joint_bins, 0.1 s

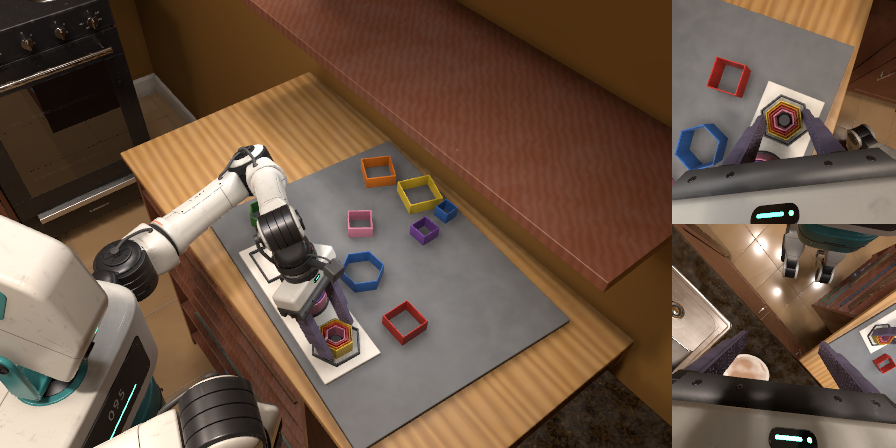R joints 159 9 -139 59 -21 109 -149, 418 -139 1173, 0 0 -100, 0 100 0, 128. L joints 96 63 -64 124 -86 99 45, 426 244 947, 35 -10 -93, -28 -96 0, 68. Torso joints 212. Base. Camera 553 -322 1911, -14 64 -75, 98 21 0

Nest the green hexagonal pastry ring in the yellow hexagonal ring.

128 128 128 128 128 128 128 255 131 126 129 125 130 131 128 147 128 128 128 128
